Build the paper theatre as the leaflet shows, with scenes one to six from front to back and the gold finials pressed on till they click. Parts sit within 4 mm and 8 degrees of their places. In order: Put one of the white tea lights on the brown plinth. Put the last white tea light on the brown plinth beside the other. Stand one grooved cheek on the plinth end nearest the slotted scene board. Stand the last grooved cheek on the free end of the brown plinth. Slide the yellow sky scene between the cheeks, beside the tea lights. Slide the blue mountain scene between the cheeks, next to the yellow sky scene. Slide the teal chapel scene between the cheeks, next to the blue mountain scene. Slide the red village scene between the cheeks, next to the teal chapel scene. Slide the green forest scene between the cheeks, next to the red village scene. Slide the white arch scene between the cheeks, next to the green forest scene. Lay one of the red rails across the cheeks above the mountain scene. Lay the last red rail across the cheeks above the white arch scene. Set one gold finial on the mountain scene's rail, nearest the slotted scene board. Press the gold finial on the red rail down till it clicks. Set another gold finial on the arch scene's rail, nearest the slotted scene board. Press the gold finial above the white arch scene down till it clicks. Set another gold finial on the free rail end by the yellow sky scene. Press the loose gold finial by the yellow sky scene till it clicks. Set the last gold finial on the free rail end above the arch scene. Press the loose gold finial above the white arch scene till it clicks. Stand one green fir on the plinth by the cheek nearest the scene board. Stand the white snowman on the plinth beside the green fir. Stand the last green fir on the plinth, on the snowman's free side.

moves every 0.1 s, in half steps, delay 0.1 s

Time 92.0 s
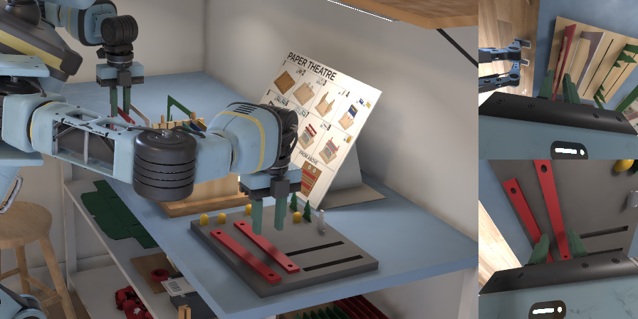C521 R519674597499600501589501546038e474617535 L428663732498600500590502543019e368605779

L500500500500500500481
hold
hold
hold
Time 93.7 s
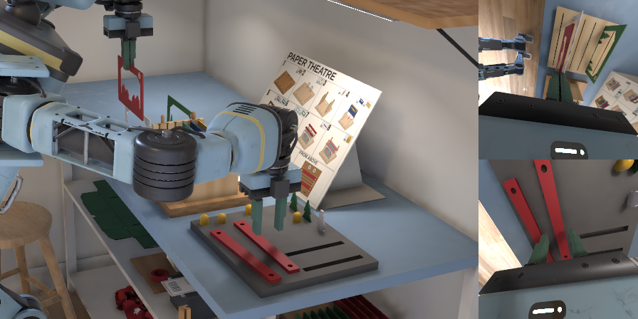C521 R519674597499600500589501546038e474617535 L437629722498600500590501543001e382589773

L566464426
L569476421500500498500
L569484419e577474434
L569492419e574478429
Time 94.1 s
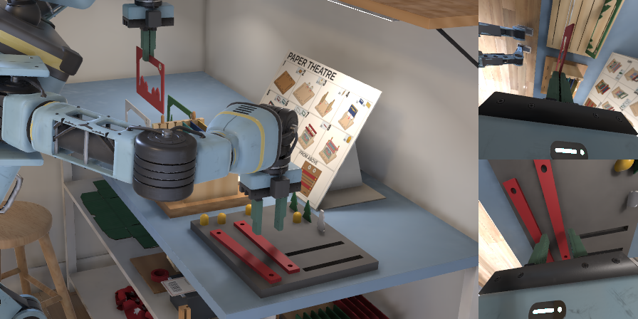C521 R519674597499600500589501546038e474617535 L451620706498600501590501544001e400581761

L571498419e572486425
L571506419e569496423
L567512423e561500424
L555526441
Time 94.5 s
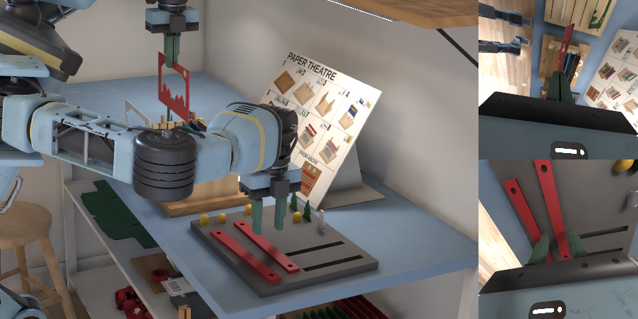C521 R519674597499600500589501546038e474617535 L466619688498600501590501543001e416578745

L537540459
L518538480
L505524495
L500510502
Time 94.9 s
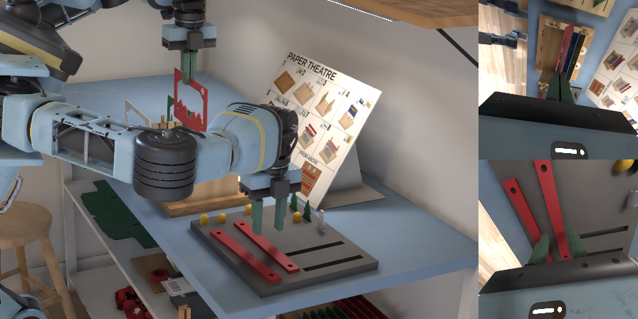C521 R519674597499600500589501546038e474617535 L475626678499600501590501543001e424581735

L500504502
hold
L500500500
hold
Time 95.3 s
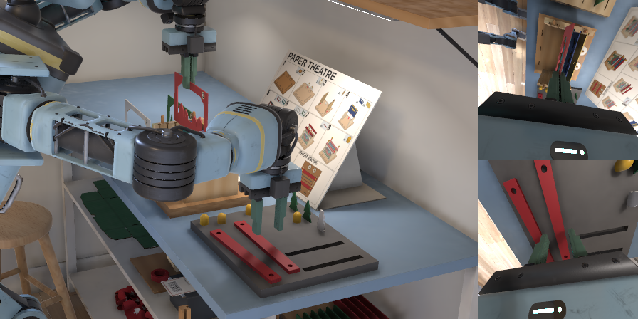C521 R519674597499600501589501546038e474617535 L475628678499600501590501543001e424582736

hold
L500506500
L500516500502500500500
L500526502
L500534500
L500552500e503520508
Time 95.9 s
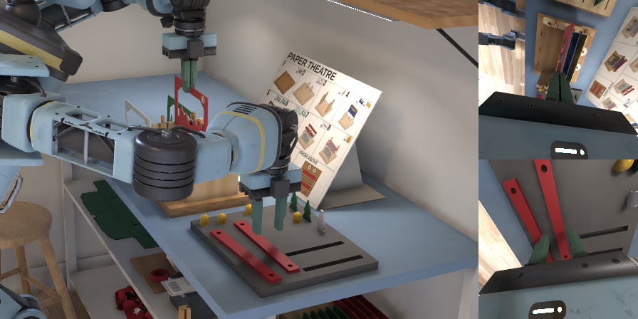C521 R519674597499600501589501546038e474617535 L475631678499600502590500543001e425583736

L500568500e505524507
L500574500
L500574500
L500572500
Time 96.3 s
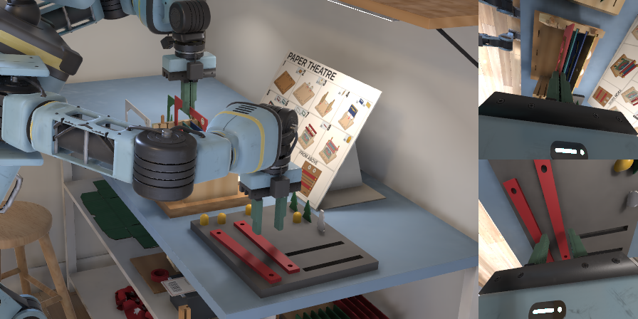C521 R519674597499600501589500546038e474617535 L475644678499600502590500543001e426589737

L500566500
L500546500
L500528500
L500512500
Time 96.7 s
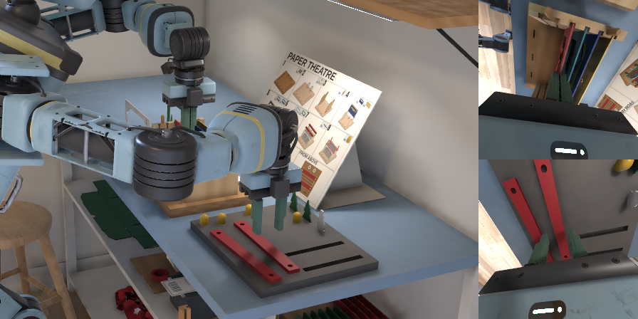C521 R519674597499600501589501546038e474617535 L475658678499600502590500543001e428596738

hold
hold
L500502500500500500511
hold
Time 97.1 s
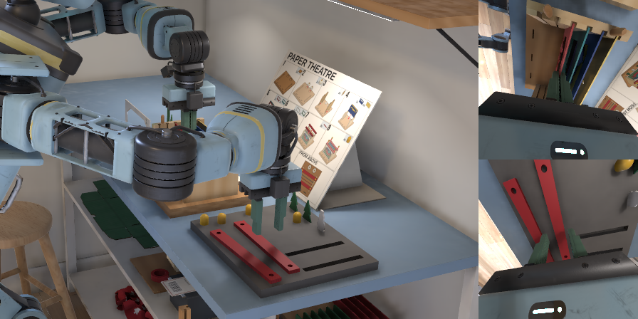C521 R519674597499600501589501546038e474617535 L475659678499600501590500543003e428597738

hold
hold
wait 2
L500486500e498486498
L500468502e492476503
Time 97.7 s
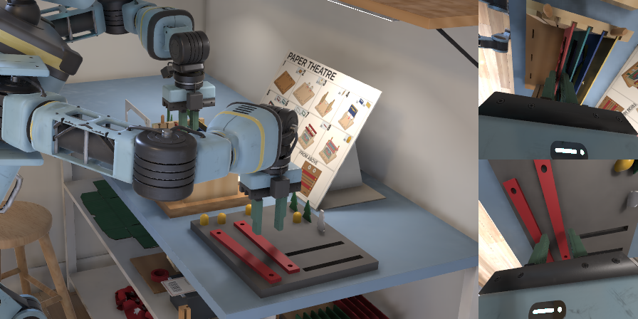C521 R519674597499600501589501546038e474617535 L475659678499600501590500543012e428597738

L497446512e487472510
L495432529500500500510e480464517
L491440557
L488460582
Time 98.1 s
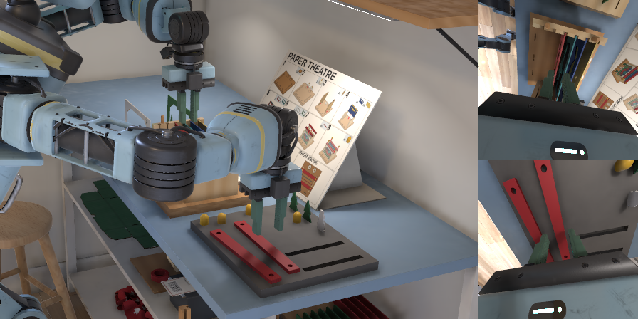C521 R519674597499600501589501546038e474617535 L474647683500600501590500543022e425591740

L485480596
L484494601
L484502599e446506557
L486504598e448506551
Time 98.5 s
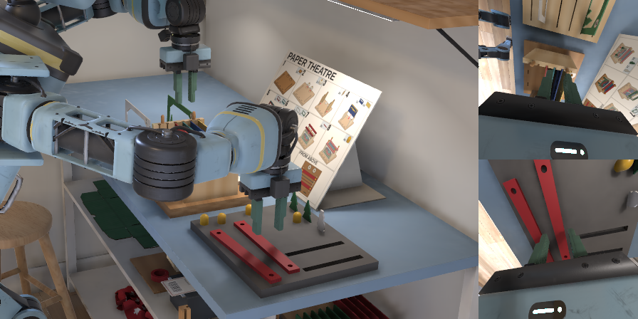C521 R519674597499600501589501546038e474617535 L471643704500600501590500543022e415590753

L486506598e449512546
L484508599500500502500e449512542
L484508601e450514538
L486510600e452514534
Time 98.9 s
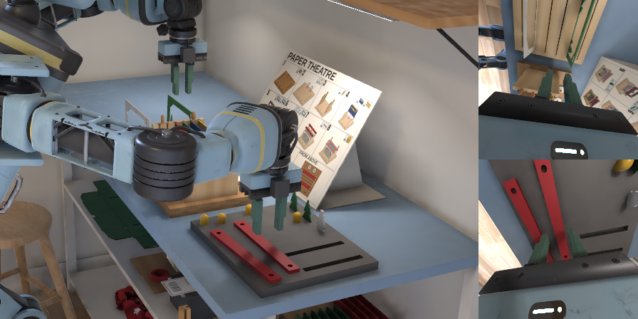C521 R519674597499600501589501546038e474617535 L468645725499600501590501543022e403592764

L485518596e455514530
L487524590500500500500
L490536570
L493546545
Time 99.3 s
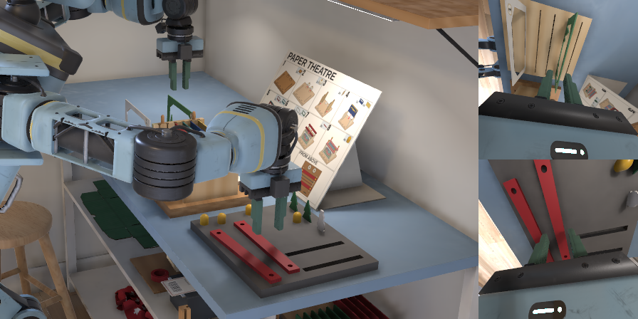C521 R519674597499600501589501546038e474617535 L465649746499600500590501543022e393596770

L498536520
L498522504
L500508500
hold
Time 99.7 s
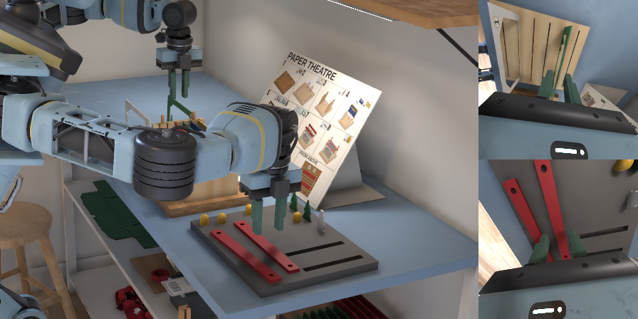C521 R519674597499600501589501546038e474617535 L464656750498600500590501543022e391600772

hold
hold
L500510500500500500497
L500520500
L500532500
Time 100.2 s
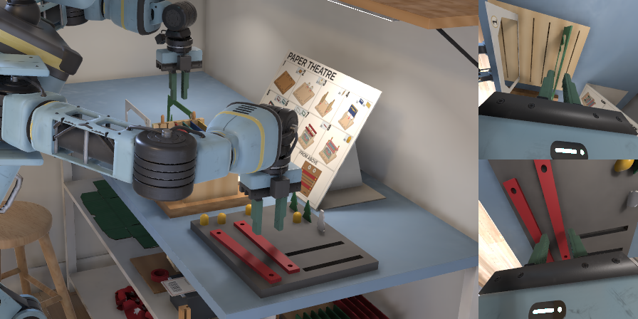C521 R519674597499600501589501546038e474617535 L464657750498600501590501543019e391600772

L500534500
L500528500
L500516500
hold
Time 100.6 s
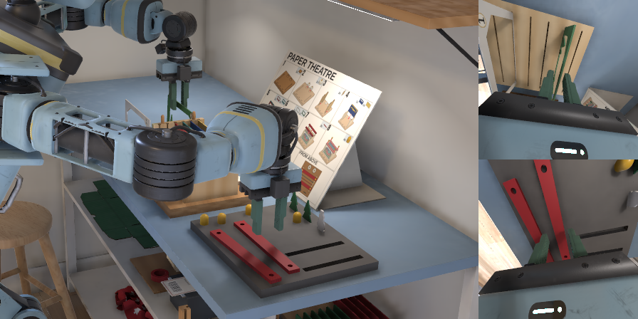C521 R519674597499600501589501546038e474617535 L464664750498600501590501543019e391604773

hold
L500500500498500500481
hold
hold
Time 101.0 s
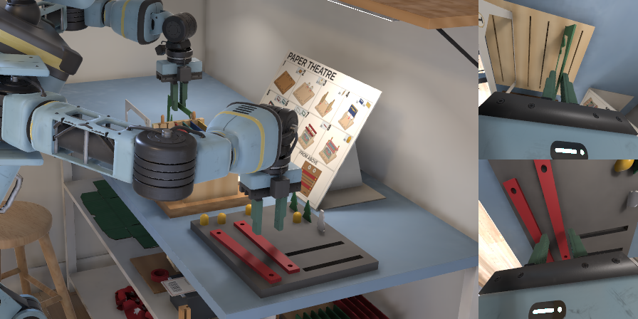C521 R519674597499600501589501546038e474617535 L464664750498600500590502543004e391604773

hold
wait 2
L500490500
L500476498e500482500
L500452498
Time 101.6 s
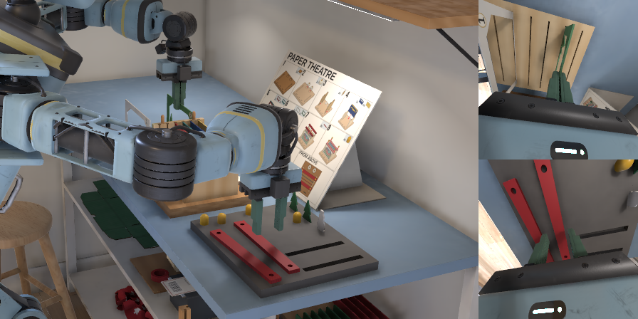C521 R519674597499600501589501546038e474617535 L464663750498600500590502543001e391604773

L502428496
L501410488
L502400480
L504400465e514452482
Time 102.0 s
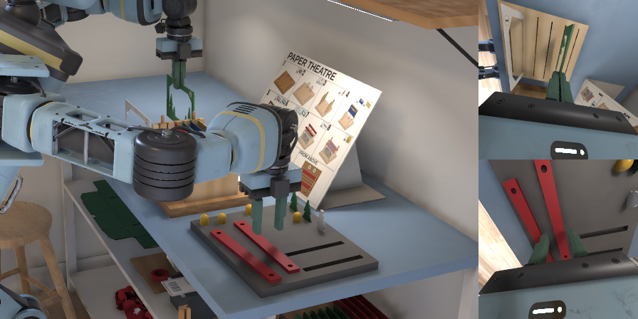C521 R519674597499600501589501546038e474617535 L464646748498600500590501543001e391597772

L504406453e517450478
L505416439e525454473
L505426427502500500500
L508436416
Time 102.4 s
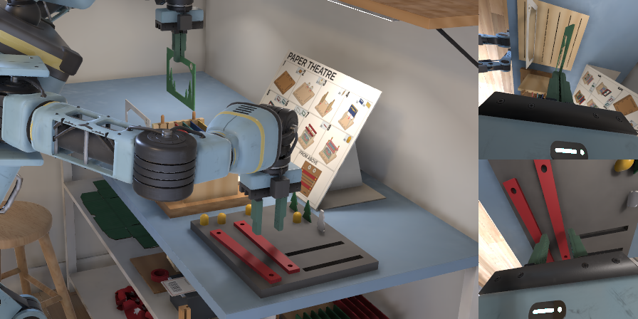C521 R519674597499600500589501546038e474617535 L465626737499600500590501543001e395587767

L507448409
L509460402e539464455
L510468398e540466451
L510476396e542472449
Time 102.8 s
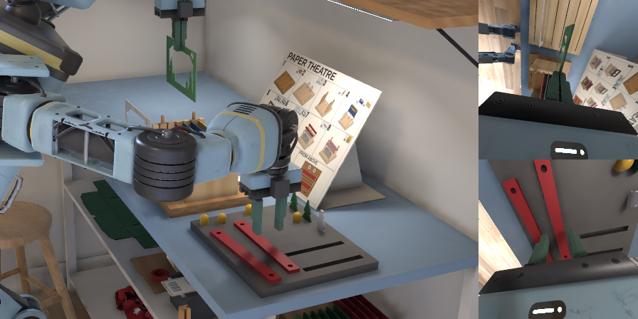C521 R519674597499600500589501546038e474617535 L467616716499600501590501543001e403579758

L510484396e542478447
L510492396e542482443
L510500394e541486441
L508518398e542494443
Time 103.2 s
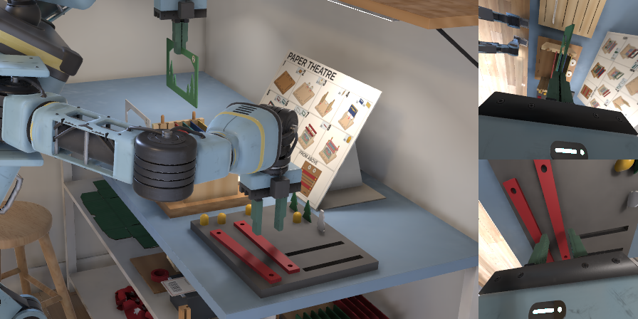C521 R519674597499600500589501546038e474617535 L469613693499600501590501543001e413574746

L507540410e538506451
L507560441e529520472
L505564471
L501548492
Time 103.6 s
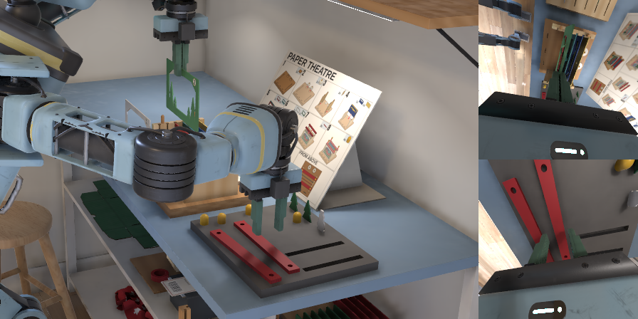C521 R519674597499600501589501546038e474617535 L470622677499600501590500543001e421575735

L500526498
L500510500
hold
hold
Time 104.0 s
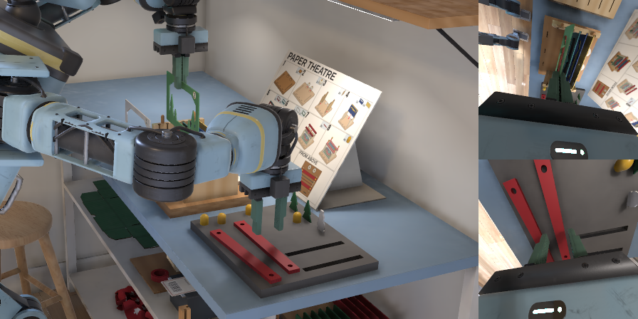C521 R519674597499600501589501546038e474617535 L470628676499600501590500543001e423578736

hold
L500508500500500498500
L498514500
L498518500500498500500
L500520500
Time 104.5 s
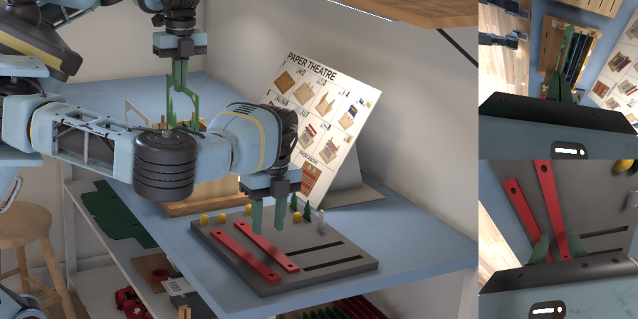C521 R519674597499600501589501546038e474617535 L470630676500600501590500544001e423579737

L502534500
L500548500e505516505
L500560500
L500564500
